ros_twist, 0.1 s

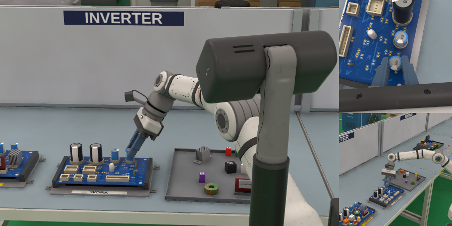R 659 394 860, -11 50 -86, 98 21 0, 20. Camera -789 309 1578, 92 -2 -38, -2 -100 0

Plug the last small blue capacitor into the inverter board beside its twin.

twist: {linear: {x: 0.007, y: -0.004, z: -0.047}, angular: {x: 0.00, y: 0.00, z: 0.00}}
gripper: {position: 0.000}
